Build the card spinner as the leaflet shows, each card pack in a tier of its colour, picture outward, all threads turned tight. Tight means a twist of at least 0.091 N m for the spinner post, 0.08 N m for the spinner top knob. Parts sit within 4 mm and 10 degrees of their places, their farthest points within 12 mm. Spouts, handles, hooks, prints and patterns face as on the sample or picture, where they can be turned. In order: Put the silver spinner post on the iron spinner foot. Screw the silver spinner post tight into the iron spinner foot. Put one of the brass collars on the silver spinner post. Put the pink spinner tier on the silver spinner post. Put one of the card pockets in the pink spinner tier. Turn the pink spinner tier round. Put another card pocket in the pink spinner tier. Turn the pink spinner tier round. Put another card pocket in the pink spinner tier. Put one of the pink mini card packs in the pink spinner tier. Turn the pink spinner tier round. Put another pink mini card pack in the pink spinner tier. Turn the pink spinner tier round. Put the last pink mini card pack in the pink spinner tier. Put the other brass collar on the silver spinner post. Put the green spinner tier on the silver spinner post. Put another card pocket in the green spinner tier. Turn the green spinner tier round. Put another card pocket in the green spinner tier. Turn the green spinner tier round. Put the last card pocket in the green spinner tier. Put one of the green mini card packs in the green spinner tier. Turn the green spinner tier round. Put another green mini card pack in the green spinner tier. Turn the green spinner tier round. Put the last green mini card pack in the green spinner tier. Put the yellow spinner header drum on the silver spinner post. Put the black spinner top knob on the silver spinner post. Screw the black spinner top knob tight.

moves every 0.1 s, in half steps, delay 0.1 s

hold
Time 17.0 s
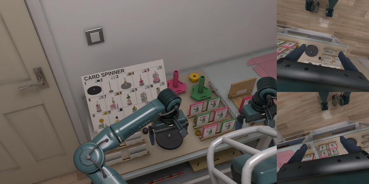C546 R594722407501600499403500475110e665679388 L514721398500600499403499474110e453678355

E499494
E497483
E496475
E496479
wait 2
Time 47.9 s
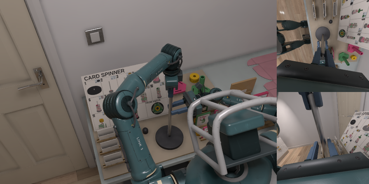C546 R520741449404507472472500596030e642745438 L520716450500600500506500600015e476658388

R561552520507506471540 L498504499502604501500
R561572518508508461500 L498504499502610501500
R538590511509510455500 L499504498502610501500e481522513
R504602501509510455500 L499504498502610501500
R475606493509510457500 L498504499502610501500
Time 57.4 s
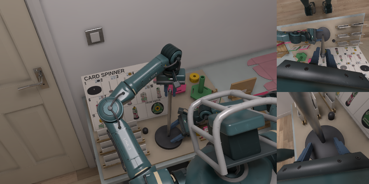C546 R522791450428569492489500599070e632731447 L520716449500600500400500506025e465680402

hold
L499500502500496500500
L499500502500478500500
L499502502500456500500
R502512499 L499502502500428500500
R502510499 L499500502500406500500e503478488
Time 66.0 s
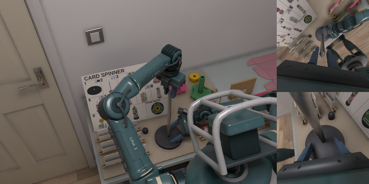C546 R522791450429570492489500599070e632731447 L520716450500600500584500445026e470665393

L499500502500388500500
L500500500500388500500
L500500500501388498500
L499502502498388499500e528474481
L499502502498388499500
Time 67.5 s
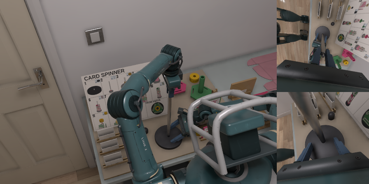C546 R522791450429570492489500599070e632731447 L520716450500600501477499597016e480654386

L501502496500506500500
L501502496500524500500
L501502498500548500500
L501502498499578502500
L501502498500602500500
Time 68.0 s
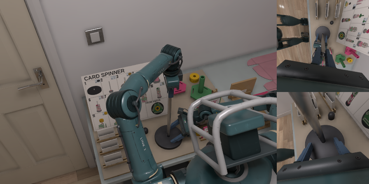C546 R522791450429570492489500599070e632731447 L520716450500600500494500600015e478655387

L501502498500614500500
L501502498502616501500
L501502498502614501500
L501502498500614500500e479524515
L501502498500616500500
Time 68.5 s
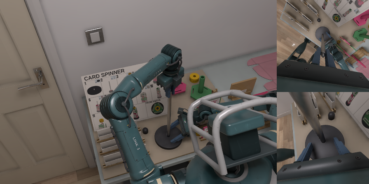C546 R522791450429570492489500599070e632731447 L520716450499600500580500560015e471663392

L502502499500616500500
L502502499500614500500
L502502499500614500500e486524513
L502502499500616500500
L502502499500616500500
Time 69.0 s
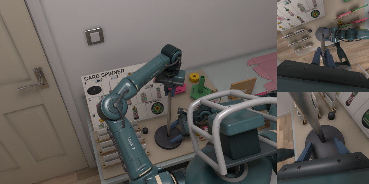C546 R522791450429570492489500599070e632731447 L520716450499600500593501462015e467669396

L502502499500616500500
L502502499500616500500e492524512
L502502499500616500500
L502502499500614500500
L502504499500616500500e495520511
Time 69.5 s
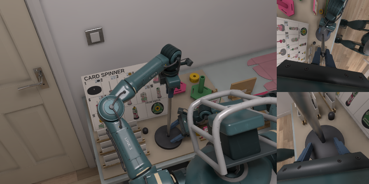C546 R522791450429570492489500599070e632731447 L520716450500600500514500401015e465676399

L502504499500616500500
L503504497500616500500
L501504498500616500500e498516508
L499502498502616501500e498502499
L498502499502612501500
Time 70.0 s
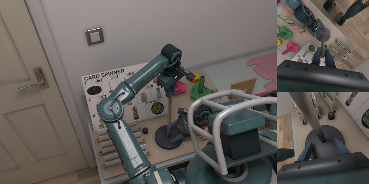C546 R522791450429570492489500599070e632731447 L520717450500600499422500438016e465680402

L498502499502594501500e497508503
L499502502500568500500e498500499
L500502500500536500500
L500502500500512500500
L499502502
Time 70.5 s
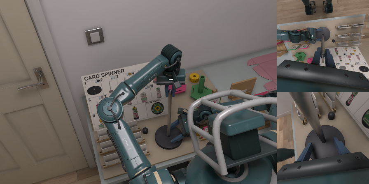C546 R522791450429570492489500599070e632731447 L520717450500600500400500504016e464681402

hold
L499502502500500500515
hold
hold
L500500500
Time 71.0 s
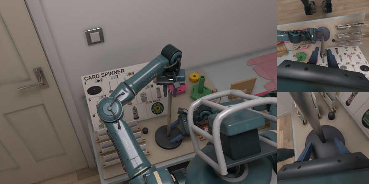C546 R522791450429570492489500599070e632731447 L520717450499600500400499505030e464681402

R504508499 L500498500
R514502502 L500488500
R524490503 L500474500e509474490
R532472503503496497500 L500450500501500498500e516458482
R538454505507492496500 L496432499499496496500e516460482
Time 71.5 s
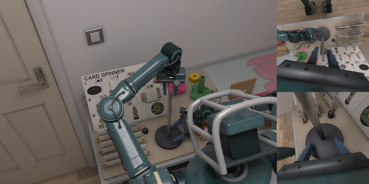C546 R526790451430571492489500599070e634730446 L520713450500600500400500505030e465679401

R534436504517482492500 L487444494500480487500
R529420502527470487516 L476466491500462477500
R525404499535458481500 L462482489501446469500
R525394499540450478500e497424503 L456488487498436464540
R527388502540448478500e491422502 L456492487495434461540
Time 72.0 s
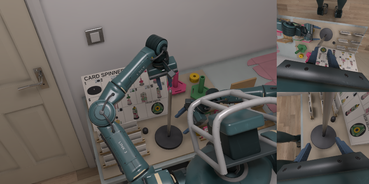C546 R534769451440580492462481591086e640718445 L514702448518598503405518474031e459675394

R527390502538446478500e485428500 L456492487492434458540
R527402502534442477500 L456490485486434456535
R529426502532440476500 L455488484480438454500
R529480502530438476500 L454488486476440453500e446532442
R529536502528436475500 L454488486472442452500e451532440
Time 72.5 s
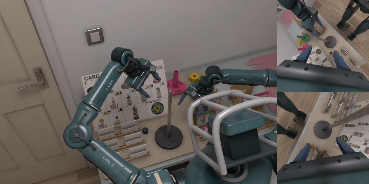C546 R542744452462592494419469549086e637700445 L502699444550585513450541424076e440683380

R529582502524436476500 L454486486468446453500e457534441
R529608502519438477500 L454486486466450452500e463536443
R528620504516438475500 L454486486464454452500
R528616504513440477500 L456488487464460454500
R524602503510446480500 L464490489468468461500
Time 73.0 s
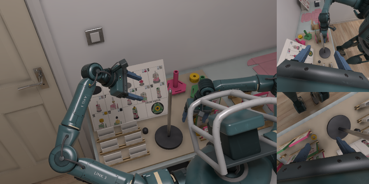C546 R550769453487599497401487490086e632706448 L489695440576562521509522403080e429692364

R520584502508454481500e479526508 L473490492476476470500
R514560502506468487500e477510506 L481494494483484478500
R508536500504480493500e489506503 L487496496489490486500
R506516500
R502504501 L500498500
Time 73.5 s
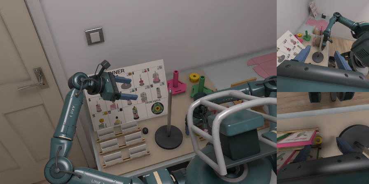C546 R554786453500600500409500458086e626712450 L483693439584549525528500404080e425698357

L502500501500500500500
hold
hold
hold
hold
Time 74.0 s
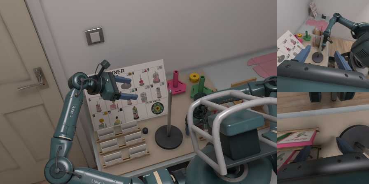C546 R554786453500600500409500458086e626712450 L483693439584549525529500404080e425698357

hold
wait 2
R500486500
R500470500
R500444500
R501424504500500500460
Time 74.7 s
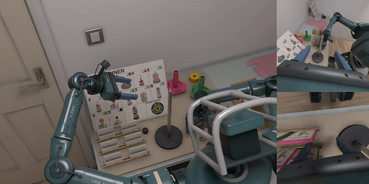C546 R554782453499600500409500459086e627711450 L483693439584549525529500404080e425698357

R506420521506504502460
R512432543512508503460
R516458572517512505460
R519488591522516509460
R517518584521516508460
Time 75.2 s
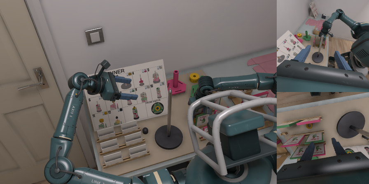C546 R557766464496599510406500465053e631703448 L483693439584549525528500404080e425698357

R512540564515512505460e504514501
R503558540508506502460
R498568522
R496572513
R495568511
